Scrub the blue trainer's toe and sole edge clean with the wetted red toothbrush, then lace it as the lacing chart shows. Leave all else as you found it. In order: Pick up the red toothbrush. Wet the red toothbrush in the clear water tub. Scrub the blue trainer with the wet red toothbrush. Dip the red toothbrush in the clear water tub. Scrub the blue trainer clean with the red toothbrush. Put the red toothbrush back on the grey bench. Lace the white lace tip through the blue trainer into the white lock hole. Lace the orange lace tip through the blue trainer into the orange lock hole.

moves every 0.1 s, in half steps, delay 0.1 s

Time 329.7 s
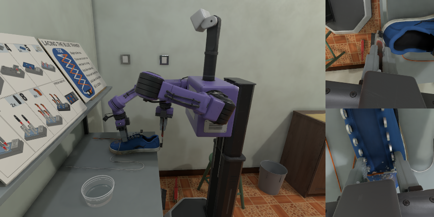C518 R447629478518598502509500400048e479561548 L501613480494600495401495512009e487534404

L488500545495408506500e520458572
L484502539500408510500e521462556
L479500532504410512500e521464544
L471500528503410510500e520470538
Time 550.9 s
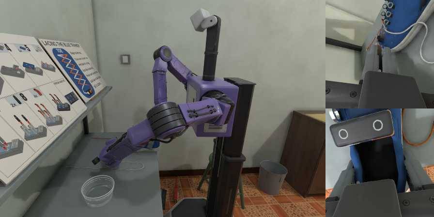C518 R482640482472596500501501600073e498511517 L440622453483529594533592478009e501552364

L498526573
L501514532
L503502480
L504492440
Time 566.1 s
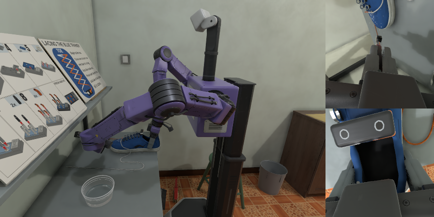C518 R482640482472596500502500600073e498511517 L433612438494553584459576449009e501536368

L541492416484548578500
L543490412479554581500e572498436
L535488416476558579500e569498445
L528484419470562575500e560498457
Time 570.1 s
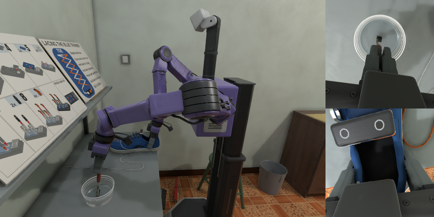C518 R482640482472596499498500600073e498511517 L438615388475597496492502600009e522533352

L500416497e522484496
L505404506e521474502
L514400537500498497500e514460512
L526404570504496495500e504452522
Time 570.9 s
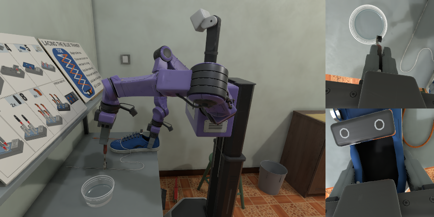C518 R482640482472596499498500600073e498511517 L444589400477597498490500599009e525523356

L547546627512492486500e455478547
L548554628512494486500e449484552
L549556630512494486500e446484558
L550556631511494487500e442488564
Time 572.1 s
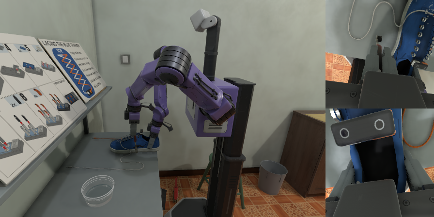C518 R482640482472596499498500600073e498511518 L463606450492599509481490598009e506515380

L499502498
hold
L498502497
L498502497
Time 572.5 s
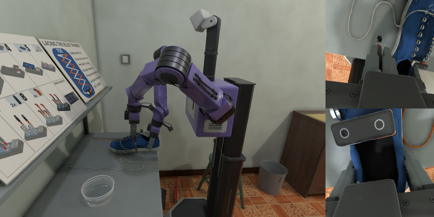C518 R482640482472596499498500600073e498511518 L463607450492599509481490598009e506515380

hold
hold
hold
L495510513500502500500
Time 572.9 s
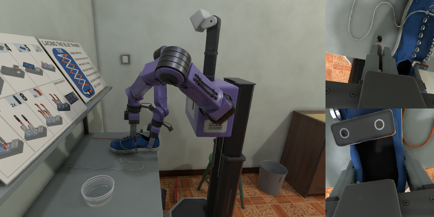C518 R482640482472596499498500600073e498511518 L462607449492599509481490598009e506515380

L489518530
L486526542500504500500
L485528545
L487528544
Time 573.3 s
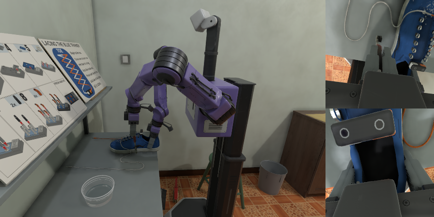C518 R482640482472596499498500600073e498511518 L461609453492599509482490598009e503516384

L487526544500502500500e471518538
L489518540e476516532
L491510531500504500500e482512523
L486502518502512506500
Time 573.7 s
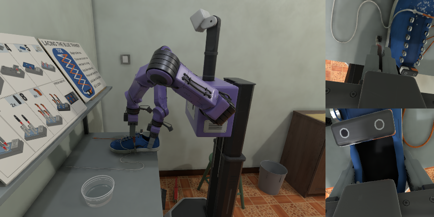C518 R482640482472596499498500600073e498511518 L459613461492599508483490598009e498519391

L475500506501522512500
L453500497500520514500
L434498491499514516500
L420500488500512510500e484526499
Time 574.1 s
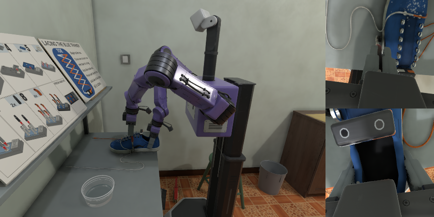C518 R482640482472596499498500600073e498511518 L456614463488599509493490599009e497520392

L415500487500516507500e479538495
L424500490501522504500
L442500495501522504500
L479502498501498502500
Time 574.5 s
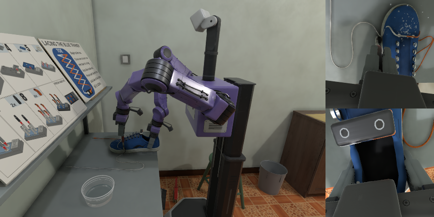C518 R482640482472596499498500600073e498511517 L442613461485598510502490599009e494525392

L512500499500470497500
L534500500500460497500
L542500504500466497500e514470509
L543502509502484499500
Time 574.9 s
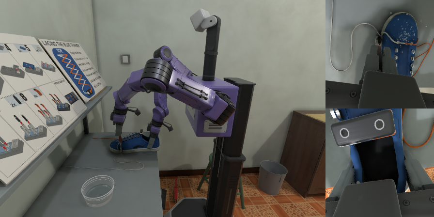C518 R482640482472596499498500600073e498511518 L442613461484598509494490599009e494524394

L545502515502498499500
L556502516502504496500
L566500517503502490500
L563500516506498484500e505498489
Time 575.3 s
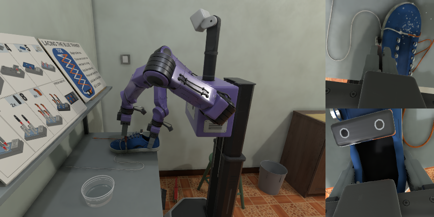C518 R482640482472596499498500600073e498511518 L449614462483598507488491599009e496519395

L551500513505488479500
L522502506504460485500
L493502497502434496500
L460500492502440506500e506482533
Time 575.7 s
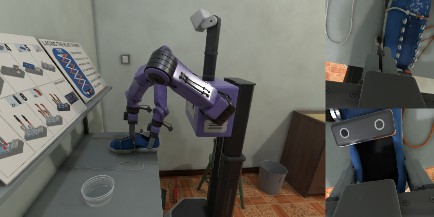C518 R482640482472596499498500600073e498511518 L458614464491599507479492598009e497518396

L435498492502470513500e496500515
L427498494503522515500e484526484
L432500497505560514500e482540464
L454500498505558511500e486536463
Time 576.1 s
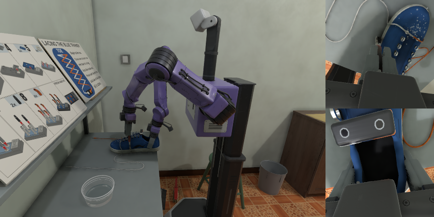C518 R482640482472596499498500600073e498511517 L451614462487599502460493592009e497517400

L476500500e493522476
L490500503503512505500
hold
hold
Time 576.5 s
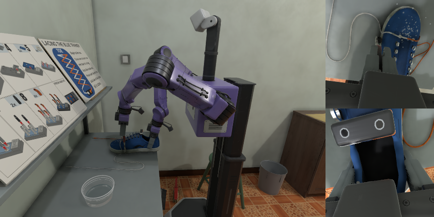C518 R482640482472596499498500600073e498511518 L446614462485599507485491598009e495521396

hold
L509498506502502503500
L526498509503506505500
L550498511504506499500
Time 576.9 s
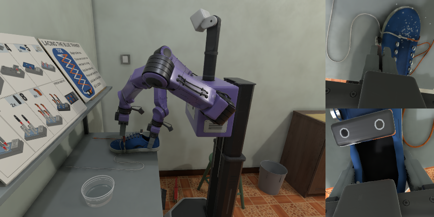C518 R482640482472596499498500600073e498511517 L446614462484599507486491599009e495521396

L567500514506502491500
L565500515506496484500e506496488
L551502513506488481500
L522502506505460487500
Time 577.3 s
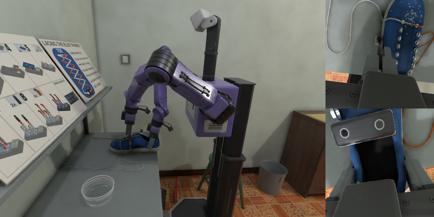C518 R482640482472596499498500600073e498511518 L455613463486599507487492599009e497517396

L493502497502434496500
L463500492502440506500e506482533
L434498491502468513500
L421498493503522515500
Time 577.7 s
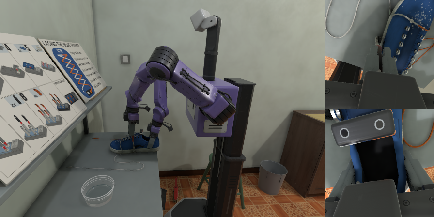C518 R482640482472596499498500600073e498511518 L456614463489599503460493592009e498515400

L426498496504562512500
L466500500503562510500e485534459
L511500505503540508500
L549500509504516502500
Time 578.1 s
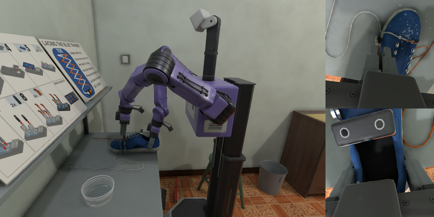C518 R482640482472596500499500600073e498511517 L446613462484599506481491598009e495520397

L569502514504504492500
L568502515506498484500
L554502513505488479500
L523500505502458486500e505490514
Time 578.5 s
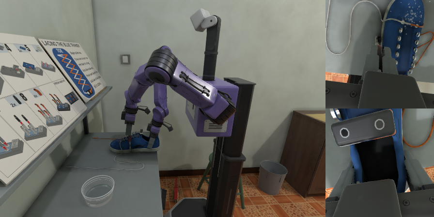C518 R482640482472596500499500600073e498511517 L455614464485599508488491599009e497517395

L493500497502432496500e509480533
L461500491501438504500
L436500489502470513500
L423500492502524513500
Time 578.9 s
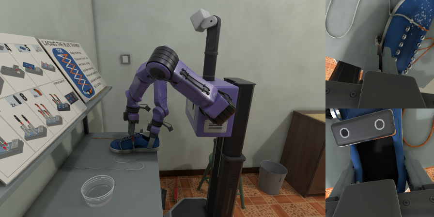C518 R482640482472596500499500600073e498511518 L456614463489599503460493591009e498515400

L428500495502562513500e476546460
L466500500503562510500
L511500505503538508500
L551500510504514499500
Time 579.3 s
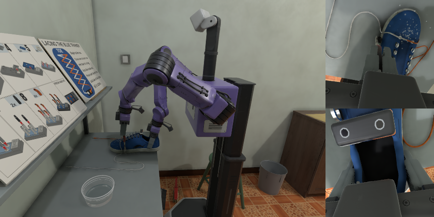C518 R482640482472596500499500600073e498511517 L445613462484599506482491598009e495520397

L570500516504504492500
L568502515506498484500
L553504512505488479500e501502492
L523502505504458485500e504492512
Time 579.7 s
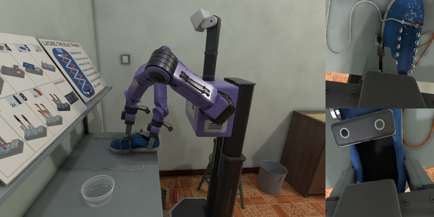C518 R482640482472596500499500600073e498511517 L455613464485599507488491599009e497517396

L493500497502432496500e509478533
L461500491501438504500
L436498489502468513500
L428500492502520513500
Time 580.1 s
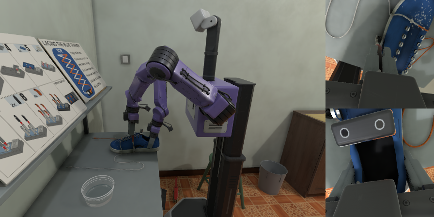C518 R482640482472596500499500600073e498511518 L456614463489599503460493592009e498515400

L437500494502558513500e480540462
L460500485503558510500
L480500472
L494500475502512503500
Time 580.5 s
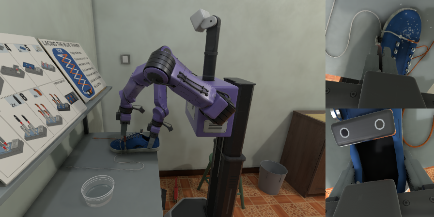C518 R482640482472596500499500600073e498511517 L446613462484598506480491598009e496519397

L501502484
hold
hold
hold
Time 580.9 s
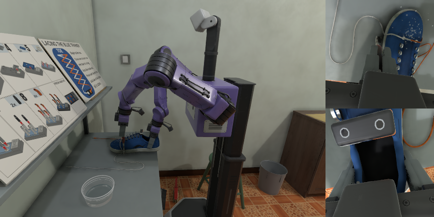C518 R482640482472596500499500600073e498511517 L446613459483598508486489598009e496520393

R502504499500496497521 L502460472
R502502499 L508420445e545470443
L512388425e563464420
R502490499 L518388423
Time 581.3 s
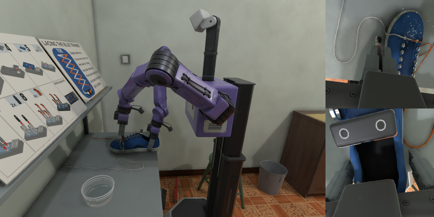C518 R482641482473596499497500600094e498511517 L446608455482598508485489598009e500518389

R504462499501500494500e510478535 L515420445
R504428499500500490500e517464569 L507458473
R506404498500500486500e522460595
R512400496500500486500e524466596
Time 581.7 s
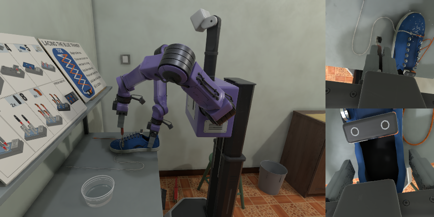C518 R482635482475597500497499600094e500508522 L448593445482598509486489598009e509514379

R536412482500500493500e537464555
R563432465500500503500e553458499
R589466453500500517500e577450430 L502498496
R596496456500500524500e585460392
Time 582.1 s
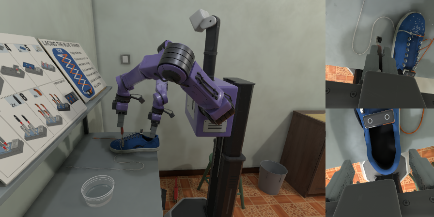C518 R487620480479598499497501600094e506501533 L448593445483598508486490598009e509513379

R573512472501500522500e565476409
Re534492451 L500500500
hold
R501502502
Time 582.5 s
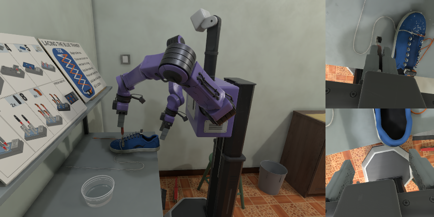C518 R500619474467594500497500600094e517496519 L448593444483598508486489598009e509513379

hold
hold
hold
hold
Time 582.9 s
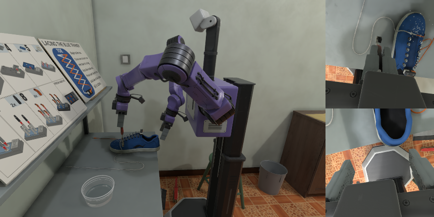C518 R500620474467595499497500600094e517496518 L448593445483598508486489598009e509513379

L501498502
hold
hold
hold
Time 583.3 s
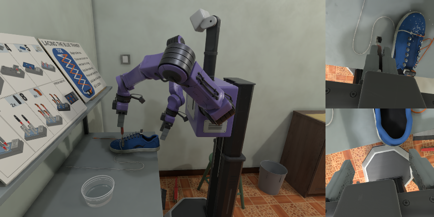C518 R500620474468595499497500600094e517496518 L448593445483598508486489598009e509513379

hold
hold
R476466507491524491460
R453434517484546482460
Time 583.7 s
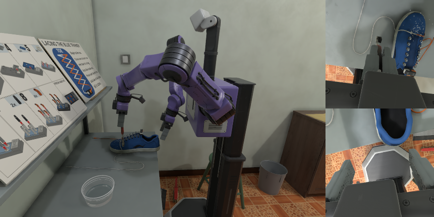C518 R500620474468595499497500600094e517496518 L448593445483598508486489598009e509513379

R435408522477564475460e472502650
R430404526476568473485e479512646 L500500503
R430404526476570473500
R432404522476570473500 L503494500503500500500
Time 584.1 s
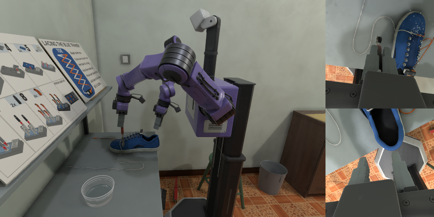C518 R491607477478598497528510595040e514496539 L448593445483598508486489598009e509513379

R432410519477572472500 L513472508524502503500
R430416519476570473500e504516564 L526448519548504505500
R427426518476570473500e497518551 L534432527566504507500
R428434517476570473500e495518541 L538430532573504506500
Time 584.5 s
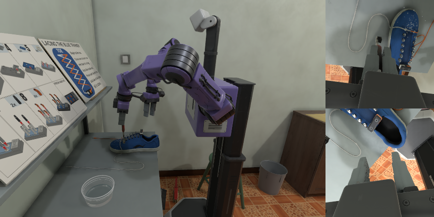C518 R479591480491599489566514574040e515498554 L450589446481596519487478597009e512515373

R427442515476570473500e495514528 L537434538576506507500
R427446518476570473500e496512522 L533444545578506506500
R425448519476570473500e494512516 L524472561578506506500
R428450520477566475500e495510513 L513502577578506506500
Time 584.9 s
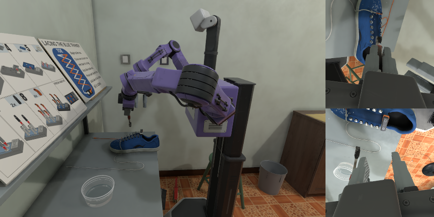C518 R467581483500597476592509538040e514501561 L456578453479579558491439579009e521527356

R448464513484548482500e496508508 L503532594576506507500
L495548600572504508500
L492542575552500504500
L495524541530498503500e475556506
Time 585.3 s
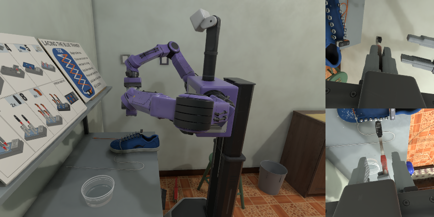C518 R457574485503594466600500508040e513503563 L458580467480546587496411546009e517544352

L499508513e491522504
L502502503e498502501
hold
hold
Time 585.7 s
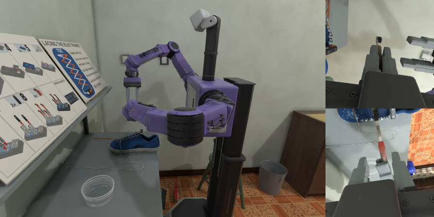C518 R457574485503594466600500507040e513502563 L457583472478534592497406534009e514551352

hold
R501522492500500500496
R506542484
R508554480
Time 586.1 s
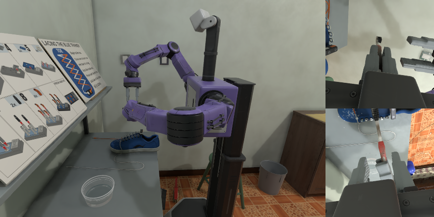C518 R457574485502594466600500507036e513503562 L457584472478534592497406534009e514550353

R506550481
R502540486
R503534490
R503530490
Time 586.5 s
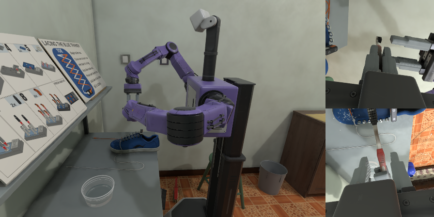C518 R458583482503594466600500507036e510503560 L457584472478534592497406534009e514550353

R501526492
R500516493
hold
hold
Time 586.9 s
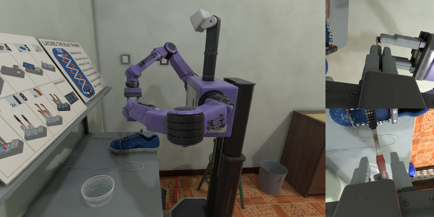C518 R458588480503594466600500507036e508504558 L457584472478534592497406534009e514550353

hold
R500500500500500500464
hold
hold
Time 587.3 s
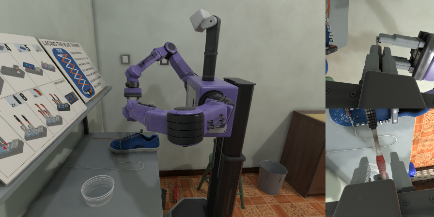C518 R458588480503594466600500507034e508504558 L457584472478534592497406534009e514550353

hold
hold
hold
R500500500 L503500500500502500531
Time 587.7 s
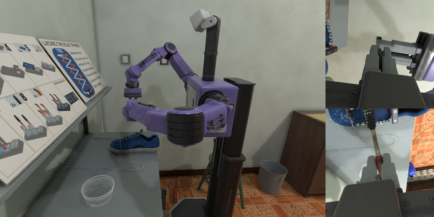C518 R458588480503594466600500507013e508504558 L457584472478534591497406534009e514550353

hold
hold
hold
L502494486
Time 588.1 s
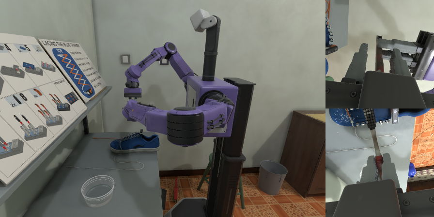C518 R458588480503594466600500507013e508504558 L457584472479534592498406534040e514551353

L508486463
L513476439
L518472428
L520472424
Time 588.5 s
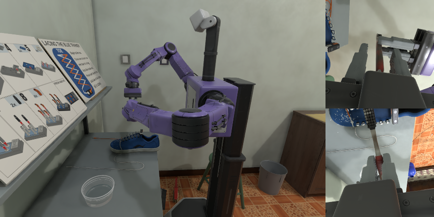C518 R458588480503594466600500507013e508504558 L458582467479534592498406534040e518551349

L520472424
L524468424500504497500
L534464421499512496500
L546476420500520493500
